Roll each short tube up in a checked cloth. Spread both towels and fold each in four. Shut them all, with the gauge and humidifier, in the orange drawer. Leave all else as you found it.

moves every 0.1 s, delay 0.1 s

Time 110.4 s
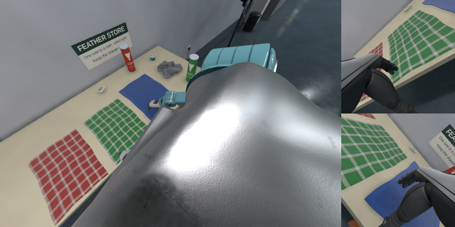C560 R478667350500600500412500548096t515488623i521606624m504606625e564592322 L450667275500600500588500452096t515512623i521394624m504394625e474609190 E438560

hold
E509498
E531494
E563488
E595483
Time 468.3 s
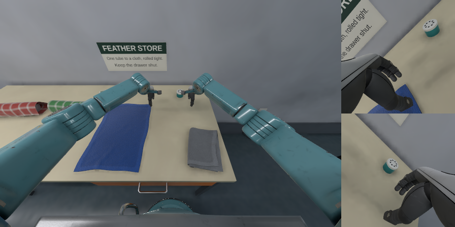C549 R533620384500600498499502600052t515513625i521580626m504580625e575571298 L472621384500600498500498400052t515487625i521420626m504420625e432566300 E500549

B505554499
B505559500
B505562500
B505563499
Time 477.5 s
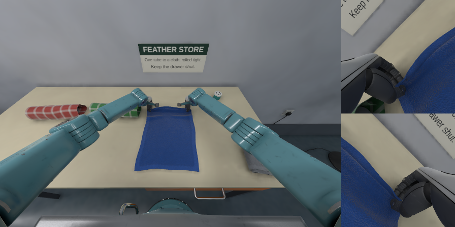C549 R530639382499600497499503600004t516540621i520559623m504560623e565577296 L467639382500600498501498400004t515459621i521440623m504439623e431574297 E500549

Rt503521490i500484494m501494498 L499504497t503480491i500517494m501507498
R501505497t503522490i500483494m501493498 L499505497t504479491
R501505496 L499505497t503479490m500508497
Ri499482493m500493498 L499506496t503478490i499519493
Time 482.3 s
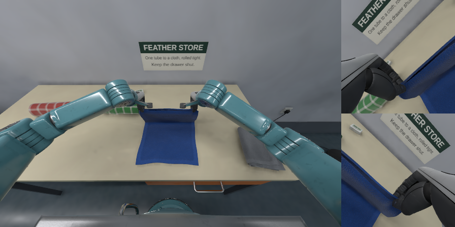C549 R530603348500600505500495600000t511542622i518557625m504557625e590579287 L467603348499600504500504400000t515458623i516441625m504446624e402568288 E500549

hold
Lt502472486
hold
hold
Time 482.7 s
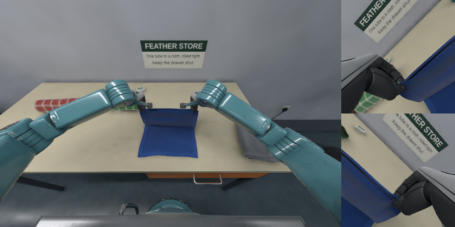C549 R530603348500600505501495600000t511542622i518557625m504557625e591579287 L466603348499600504500504400000t518458623i522443626m504446624e402568287 E500549

hold
hold
hold
hold
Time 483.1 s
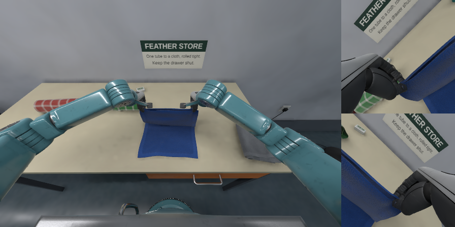C549 R530603348500600505500495600000t511542622i518557625m504557625e591579287 L466603348499600504500504400000t518458623i522442626m504446624e402568288 E500549

hold
R500504493501500500500 L500504494501500500500
R500508486502500500500 L500508487502500500500
R500511479503500500500 L500512479503500500500
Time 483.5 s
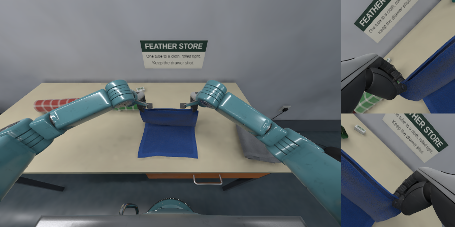C549 R530603347500600505500495600000t510542622i518557625m504557625e591580287 L467603348499600505500505400000t518458623i522442626m504446624e402569287 E500549

R500514476504500500500 L500514476504500500500
R500516475504500500500 L501515475504501500500
R500515475504501500500 L500515476505501500500
R500514477504501500500 L500515477505500499500
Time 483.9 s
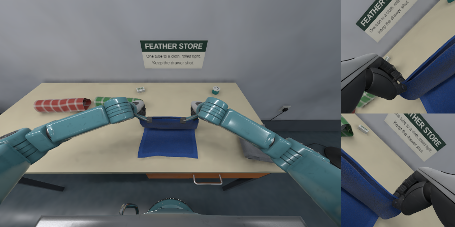C549 R530609338500599511500489599000t510542622i518557625m504557625e595585280 L467609339499599510499510401000t518458623i522442626m504446624e399573282 E500549

R500514479505500500500 L500514479504500499500
R500514481504500500500 L501513482504501500500
R500514483504500500500 L501514483504501500500
R500513485504500500500e505505489 L500513485504500500500e496506490
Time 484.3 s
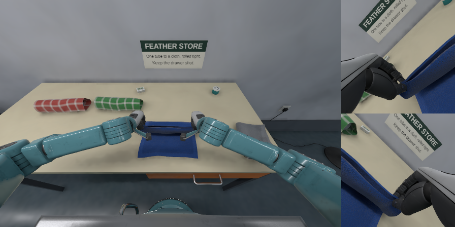C549 R530615329500598517501483598000t510543622i518557625m504557625e597589273 L467615330500598517499517402000t518458623i522442626m504446624e396578276 E500549

R500513485504500499500e505504490 L500513486504500500500e497505491
R500512486504500500500 L500512487504500500500
R500512487504500500500 L500512487503500500500
R500512488504500500500 L499512488503500500500
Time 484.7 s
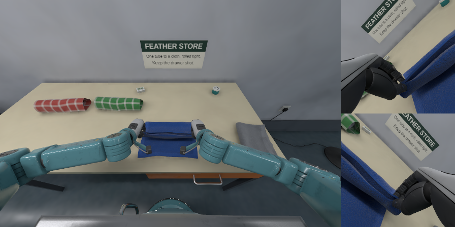C549 R530620323500597523501477597000t510543622i518557625m504558625e599592268 L467620324500597523499523403000t518458623i522442626m504446624e394581271 E500549

R500511490503500500500 L499512489504500500500
R500509492503500500500 L500510492504500500500
R500508493503500500500 L500508493503500500500
R500507496503500500500 L500506496502500500500
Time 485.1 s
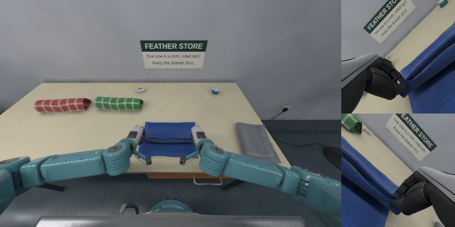C549 R530625319500596528501472596000t510543622i518557625m504558625e601594264 L467625320501596529499529404000t518457623i522442626m504446624e394584267 E500549

R500505497 L499504497
L500503499501500500500
hold
L500500500
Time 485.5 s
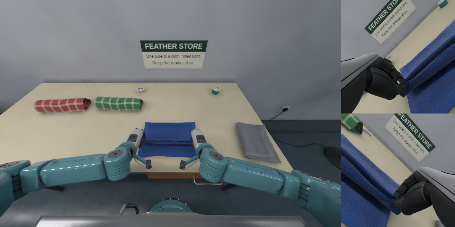C549 R529627317500595531501469595000t510543622i517557625m504558625e601595262 L467627318501595531498531405000t518457623i522442626m504446624e394585266 E500549

hold
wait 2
R500502499 L500502499
R500504498 L500504498
R500506497 L499506496
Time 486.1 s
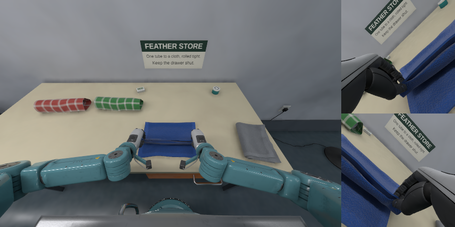C549 R529627317500595531501469595000t510543622i517557625m504558625e601595262 L467627318501595531498531405000t518457623i522442626m504446624e394585265 E500549

R500507496501501500500 L499506495
R499508495 L499507495
R499508495 L499507495
R500507496 L499508495
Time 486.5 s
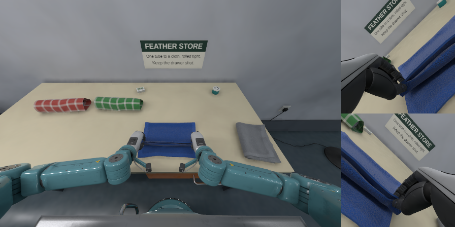C549 R529630316500595531502469595000t510543622i517557625m504558625e600596260 L467630316501595531498531405000t518457623i522442626m504446624e394586264 E500549

R500507496 L499507495
R500507496 L500507495
R500506496 L500506496
R500504497 L500504497
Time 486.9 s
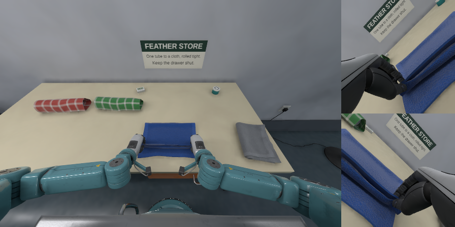C549 R529633314500595531502469595000t510543622i517557625m504558625e600597258 L466633314500595531499531405000t518457623i522442626m504446624e393587262 E500549

R500503498 L499503498e500499502
Re500499503
hold
hold
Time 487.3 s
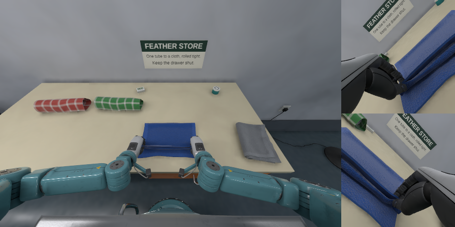C549 R529634313500595531502469595000t510543622i517557625m504558625e600597258 L466634313500595531498531405000t518457623i522442626m504446624e393587262 E500549

hold
Rt508523489i502482492 L500500499t501475488i498521491
R500500499t506511496i502490496m500495498 Lt499487494i498513495m500503498
R500500499499500499500t505497501i502499500m500500499 L500499498t498503500i501503499m500496501
